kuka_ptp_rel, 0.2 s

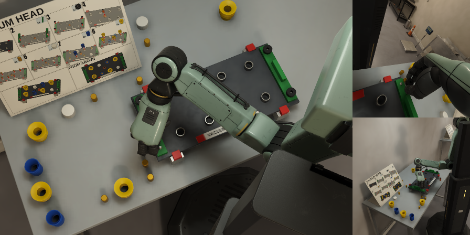R joints -79 1 102 38 -106 -90, 34 365 956, 1 1 -100, -100 4 -1, 19, tips 20 37 149, 31 75 150, 8 75 150, -13 52 67. Torso joints 837. Base. Camera -296 164 2245, 30 13 -94, 41 -91 1

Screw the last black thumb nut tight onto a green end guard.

PTP_REL {A1 0.00, A2 -0.86, A3 -1.15, A4 -0.51, A5 0.38, A6 -2.63}
GRIP(4.2)
